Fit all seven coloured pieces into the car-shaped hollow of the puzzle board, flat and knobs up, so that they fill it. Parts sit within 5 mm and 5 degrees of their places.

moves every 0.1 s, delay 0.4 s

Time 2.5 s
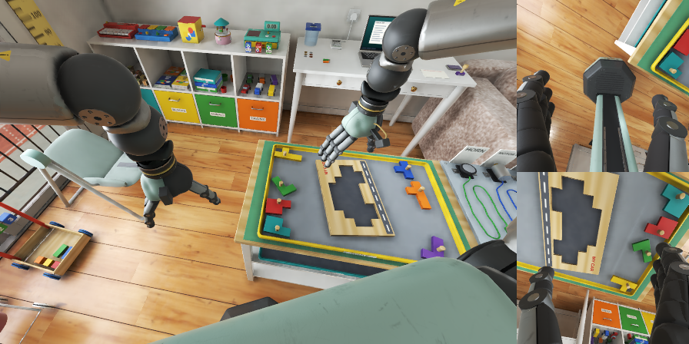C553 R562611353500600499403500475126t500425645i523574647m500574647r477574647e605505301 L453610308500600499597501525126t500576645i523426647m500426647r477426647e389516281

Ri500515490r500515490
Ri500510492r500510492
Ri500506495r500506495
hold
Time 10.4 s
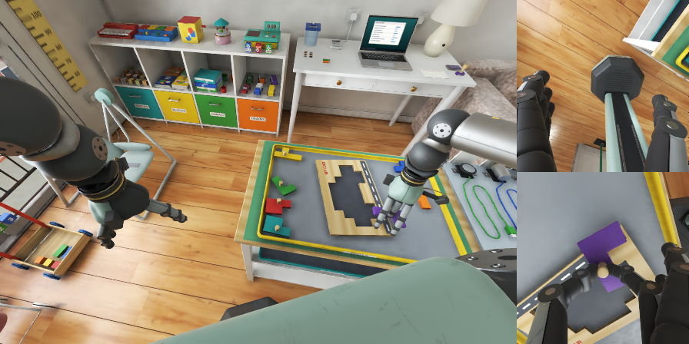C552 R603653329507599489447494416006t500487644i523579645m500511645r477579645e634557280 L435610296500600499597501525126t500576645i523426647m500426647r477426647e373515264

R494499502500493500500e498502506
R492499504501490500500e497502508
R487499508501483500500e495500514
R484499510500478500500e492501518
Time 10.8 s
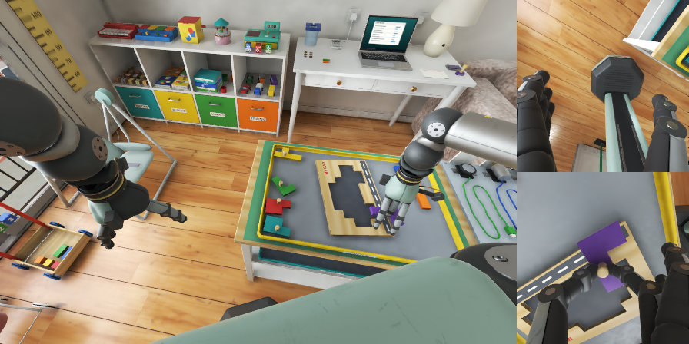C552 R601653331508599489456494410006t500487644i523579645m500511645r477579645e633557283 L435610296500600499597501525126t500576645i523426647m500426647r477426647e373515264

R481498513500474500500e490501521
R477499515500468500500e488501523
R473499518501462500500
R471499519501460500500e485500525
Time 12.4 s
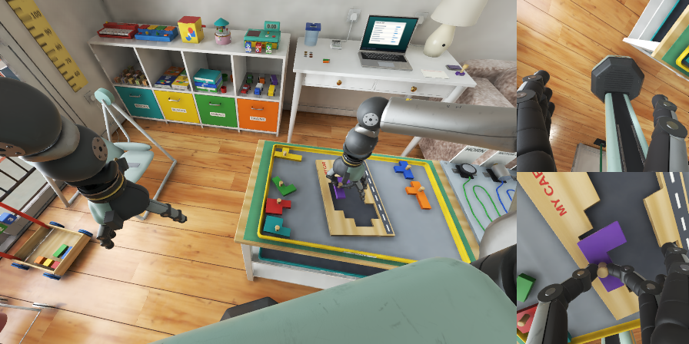C553 R569654355510599509592494462006t500487644i523579645m500511645r477579645e617555308 L435610296500600499597501525126t500576645i523426647m500426647r477426647e373514263

hold
hold
hold
hold
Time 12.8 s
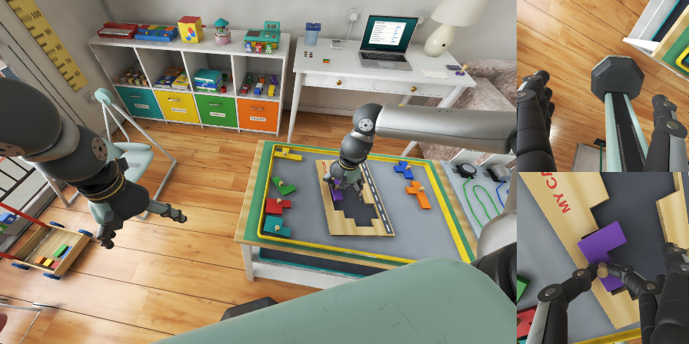C553 R568659355510599509593494465006t500487644i523579645m500511645r477579645e616557310 L435610296500600499597501525126t500576645i523426647m500426647r477426647e373514263

R501499499500503501500
R503500498500505502500
R503502498500504502500
R501503499
R499503499
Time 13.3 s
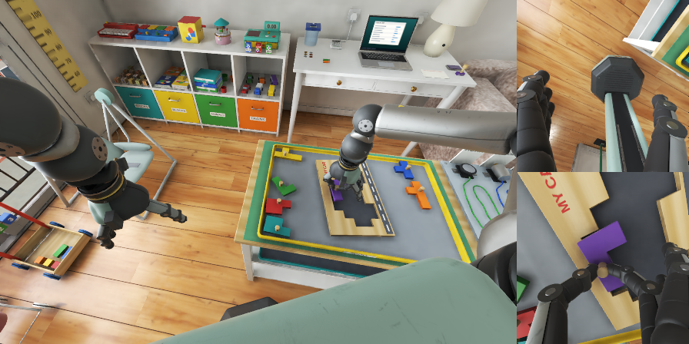C553 R568659355509599509593495464006t500487644i523579645m500511645r477579645e616557309 L435610296500600499597501525126t500576645i523426647m500426647r477426647e373514263

R499504499
R500504499i500499500m500470483r500499500
R500504499
R499503500
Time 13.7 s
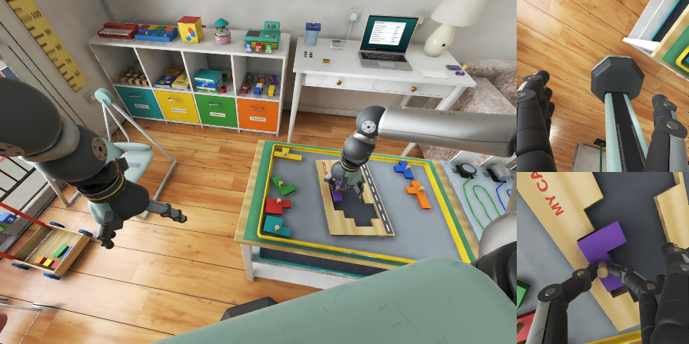C553 R569660355508599508592496460006t500487644i523579645m500511645r477579645e617558308 L435610296500600499597501525126t500576645i523426647m500426647r477426647e373515264

R498502500i500499500r500499500
hold
R499500499t500521489
R500500499
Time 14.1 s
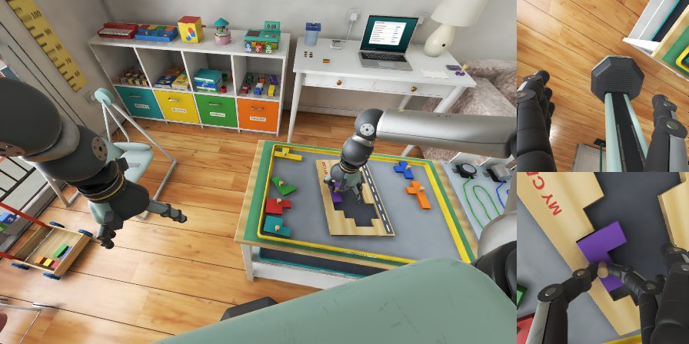C553 R569662355508599508592496460006t500487644i523578645m500511645r477578645e616559309 L435610296500600499597501525126t500576645i523426647m500426647r477426647e373514264

hold
hold
hold
R499499499t500511495m500484493
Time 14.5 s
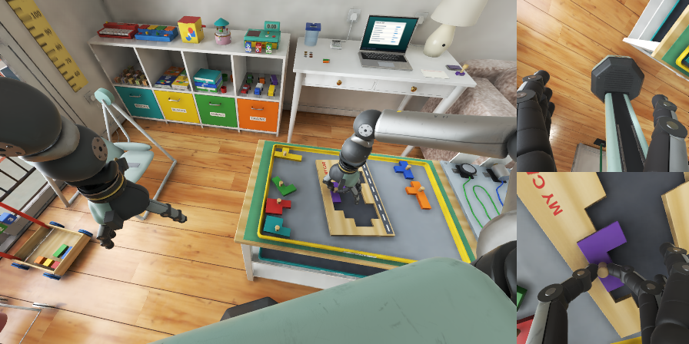C553 R569663355508599508592496460006t500487644i523577645m500511645r477577645e616559309 L435610296500600499597501525126t500576645i523426647m500426647r477426647e373514264

R499500499t500500501m500499500
Rt500499500m500501500
R500499499
R500499499t500499499
Rt500499499i500502499m500501499r500502499
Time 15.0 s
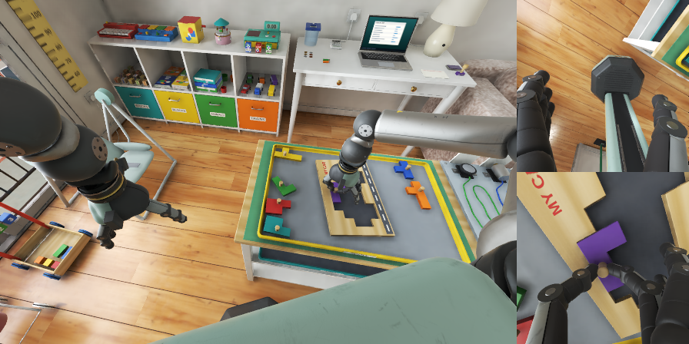C553 R569663355508599508592496460007t500487644i523577645m500512646r477577645e616559309 L435610296500600499597501525126t500576645i523426647m500426647r477426647e373514264

R500498499t500495500i500503499m500505500r500503499
Rt500492500i500514493m500508500r500514493
R499497499t500493501i500517491m500507501r500517491
R499496499t500496501i500516490m500504501r500516490
R500491499i500511492r500511492
R499486499
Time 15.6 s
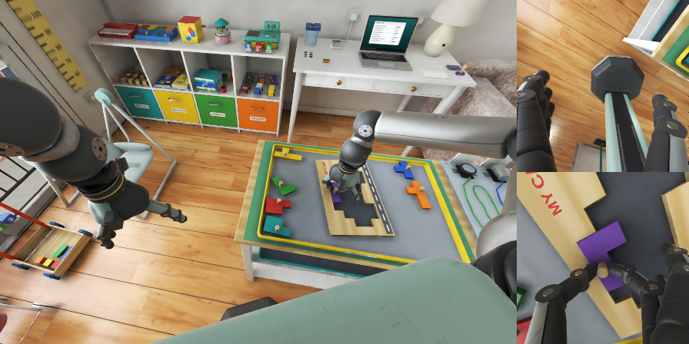C553 R569663355508599508592496460013t500484644i523578644m500514645r477578644e616559309 L435610296500600499597501525126t500576645i523426647m500426647r477426647e373514263

R497481499i500504497
R493478500i500504496r500504496e496490505
R482483502499501500500i500504497
R472491504498502501500i500505496
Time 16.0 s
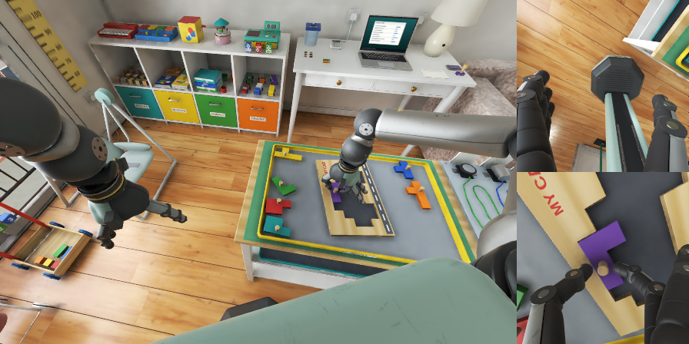C553 R569661355508599508592496460026t500477645i523595635m500521647r477595635e616558309 L435610296500600499597501525126t500576645i523426647m500426647r477426647e373514263

R459497506497503501500r500503497e469498528
R451499507497503501500r500504497e460493533
R446499508497504501500i500501499e453488535
R445498508497504501500e451492531
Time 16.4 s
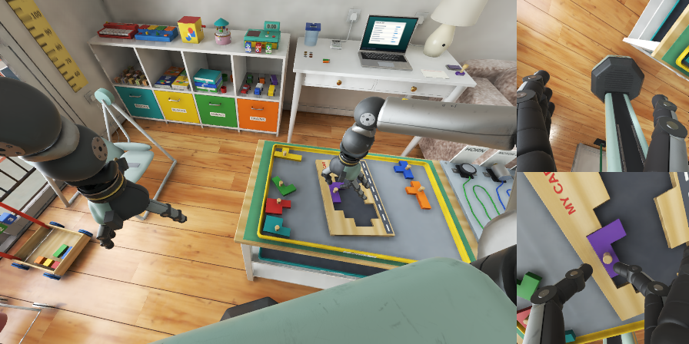C552 R563653356507599508591496459026t500477645i523599632m500521647r477596635e612555313 L435610296500600499597501525126t500576645i523426647m500426647r477426647e373514264

R447498508497504501500r500504496e452497527
R448499507497503501500r500504496e450494523
R458500506497503501500e458495517
R467500505498502501500
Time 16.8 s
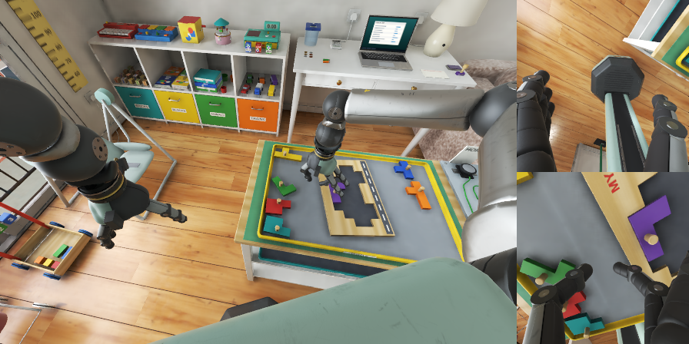C553 R545653359506600503589496455026t500477645i523601630m500521647r477597634e599552323 L435610296500600499597501525126t500576645i523426647m500426647r477426647e373514263

R480504503499501501500
R489506501
R497507500
R500505499
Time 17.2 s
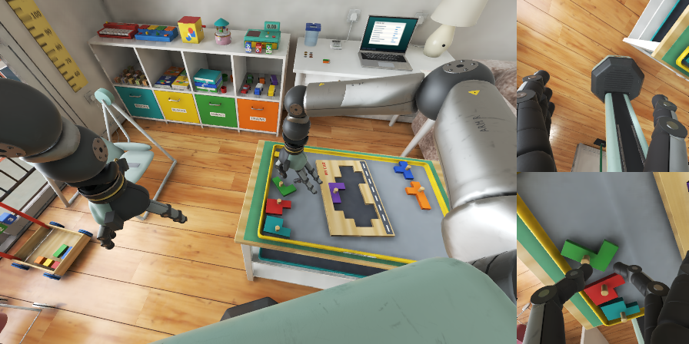C553 R523653363506600498587494450026t500477645i523601630m500521647r477598633e577550333 L435610296500600499597501525126t500576645i523426647m500426647r477426647e374515263

hold
R500500499
hold
hold
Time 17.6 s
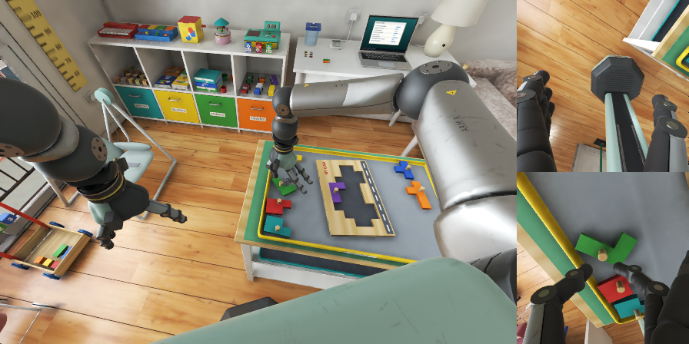C553 R518656364505600497586494450026t500477645i523601630m500521647r477598633e573552334 L435610296500600499597501525126t500576645i523426647m500426647r477426647e374514263

hold
hold
R501500499
R502500499
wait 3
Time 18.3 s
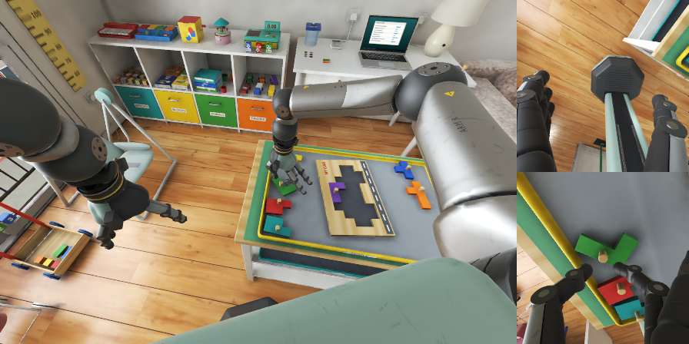C553 R518656364505600497587495450026t500477645i523601630m500521647r477598633e573552334 L435610296500600499597500525126t500576645i523426647m500426647r477426647e374514263

R501503499500501500500
R501508499t500502500m500498500
R501514499t500505500m500495500
R501516500
R501513499t500505500m500495500
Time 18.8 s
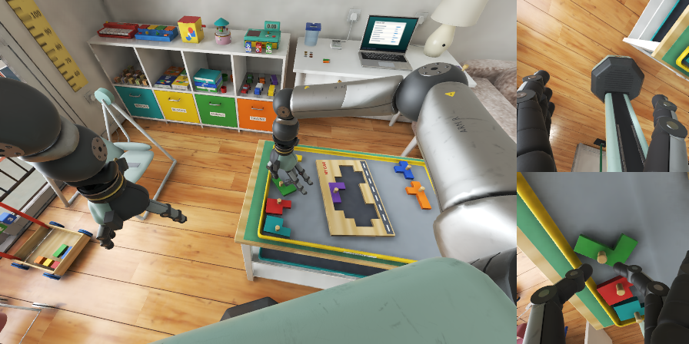C553 R519657364505600497587495450026t500477645i523601630m500521647r477598633e574552334 L435610296500600499597500525126t500576645i523426647m500426647r477426647e374514263

R500507499t500505500m500495500
R500502499t500505500m500495500
Rt500504499i500501499m500494498r500504497
Rt500514494i500499501m500479490r500501499
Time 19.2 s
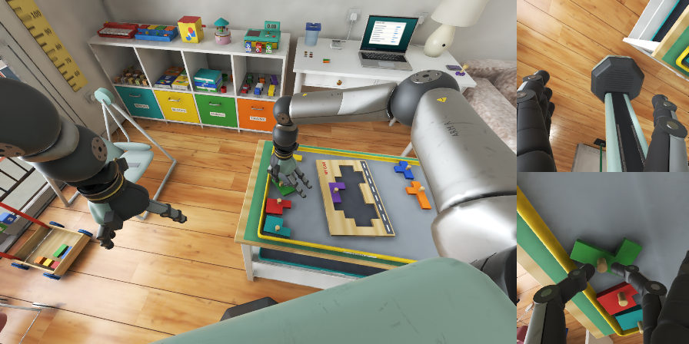C553 R519663364505600497586494450018t500481645i523601630m500517647r477598633e573556334 L435610296500600499597500525126t500576645i523426647m500426647r477426647e374514263

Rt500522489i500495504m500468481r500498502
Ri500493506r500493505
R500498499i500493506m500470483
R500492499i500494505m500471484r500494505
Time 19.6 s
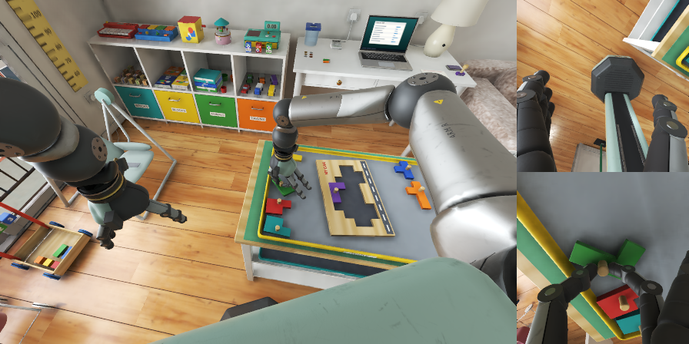C553 R519664364505600497586494450010t500485645i523601631m500513646r477600632e572557334 L435610296500600499597500525126t500576645i523426647m500426647r477426647e374514263

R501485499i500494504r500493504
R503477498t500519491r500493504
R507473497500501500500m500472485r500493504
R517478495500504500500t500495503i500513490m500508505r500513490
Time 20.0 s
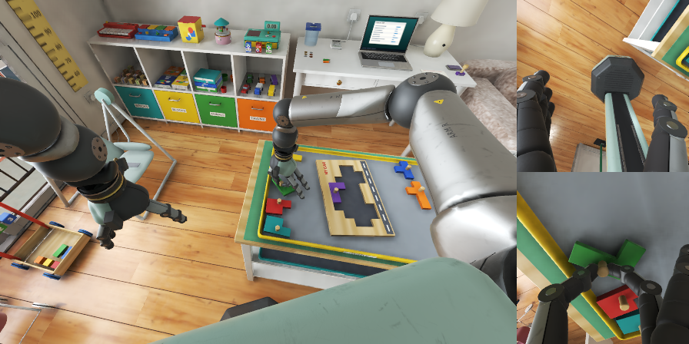C553 R519663364505600497586494450007t500487644i523593637m500511645r477593636e573556334 L435610296500600499597500525126t500576645i523426647m500426647r477426647e374514263

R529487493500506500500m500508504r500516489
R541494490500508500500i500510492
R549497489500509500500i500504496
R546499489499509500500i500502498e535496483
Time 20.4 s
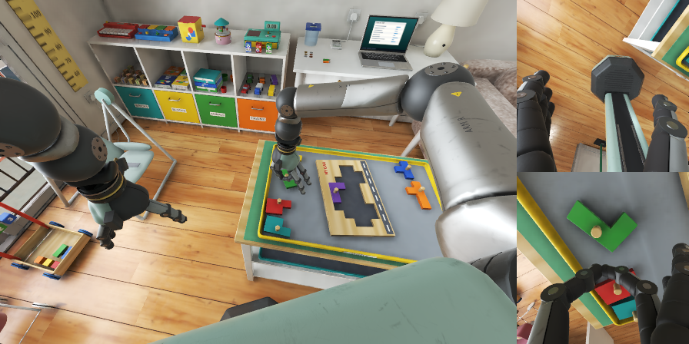C553 R523654363505600497585495447000t500491643i523591638m500504643r477588640e578551333 L435610296500600499597500525126t500576645i523426647m500426647r477426647e374514263

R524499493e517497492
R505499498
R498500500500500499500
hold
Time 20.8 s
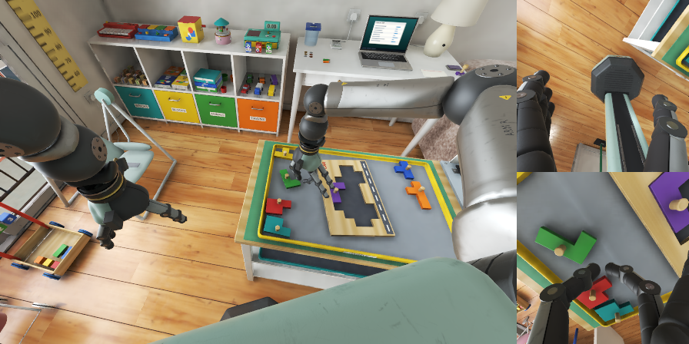C553 R539652359504600497578495438006t500487645i523601630m500511646r477602629e591550327 L435610296500600499597500525126t500576645i523426647m500426647r477426647e374514263

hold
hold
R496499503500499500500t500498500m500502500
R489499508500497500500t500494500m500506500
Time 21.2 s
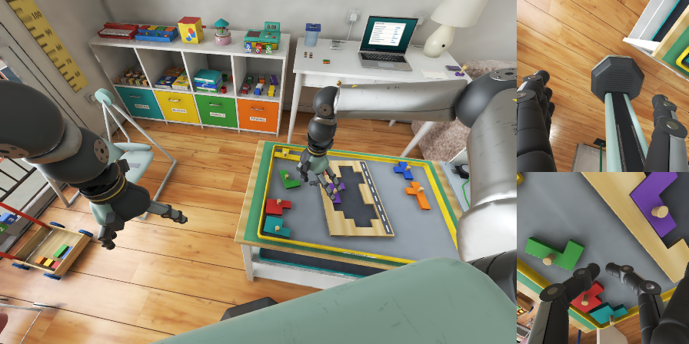C553 R543653359504600496577494436006t500487645i523603629m500511646r477602629e596551325 L435611296500600499597500525126t500576645i523426647m500426647r477426647e374515264

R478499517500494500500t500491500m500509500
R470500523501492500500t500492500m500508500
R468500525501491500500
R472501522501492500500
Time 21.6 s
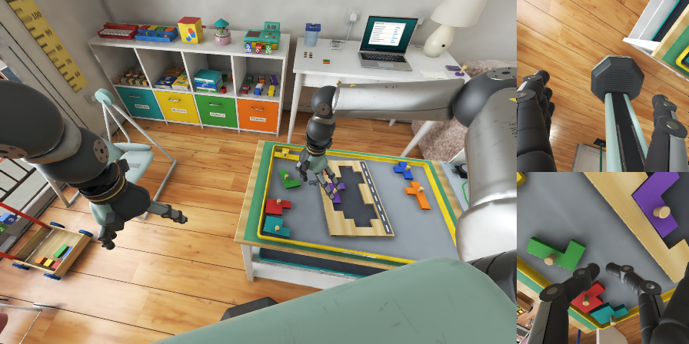C552 R541653360504600496578494437008t500486645i523603629m500512646r477602629e595551326 L435611296500600499597501525126t500576645i523426647m500426647r477426647e373515264

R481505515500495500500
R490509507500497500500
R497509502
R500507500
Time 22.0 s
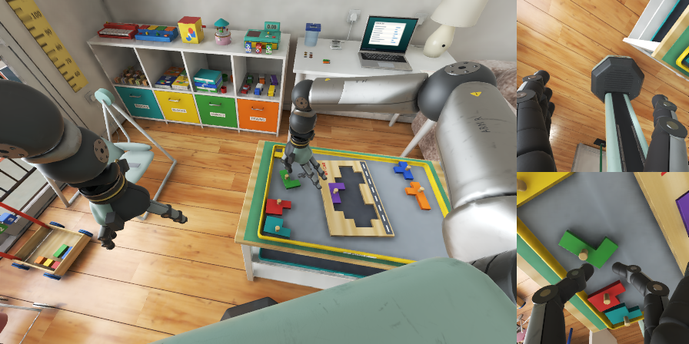C553 R528654370505600497585494448024t500478645i523603629m500520646r477602629e579551332 L435611296500600499597501525126t500576645i523426647m500426647r477426647e374515264

hold
hold
R500499499
hold
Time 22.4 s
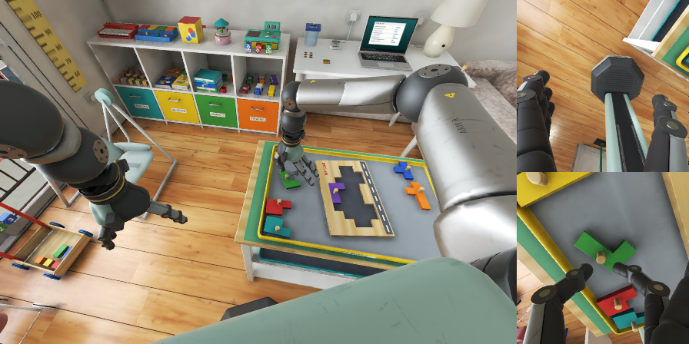C553 R525658373505600497586494450025t500478645i523603629m500521646r477602629e574553334 L435611296500600499597501525126t500576645i523426647m500426647r477426647e374515264

R500500499
R500504498
R499508498t500502500m500499500
R499512499t500505500m500496500
R500515499t500506500
R501512499t500505500m500496500
